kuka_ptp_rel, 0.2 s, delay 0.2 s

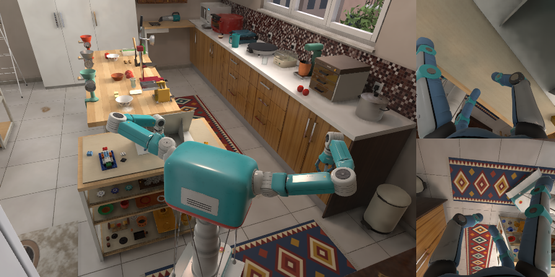R joints 32 111 -19 105 -68 93 103, 357 -517 234, 1 0 -100, -7 100 0, 18, tips 0 -15 123, 95 0 110, 0 16 123, -96 0 108. L joints 106 114 -118 126 -86 71 73, 306 484 96, 0 2 -100, 70 71 1, 32, tips 0 23 123, 96 0 109, 0 -23 123, -96 0 109. Torso joints 345. Base. Camera -956 -364 1202, 77 31 -56, 39 -92 4

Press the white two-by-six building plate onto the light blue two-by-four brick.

R: PTP_REL {A1 -0.02, A2 -0.06, A3 -0.03, A4 -0.05, A5 -0.05, A6 -0.01, A7 -0.04}
R: GRIP(19.1)
L: PTP_REL {A1 2.46, A2 -9.26, A3 -1.36, A4 -2.10, A5 1.89, A6 -2.76, A7 5.73}
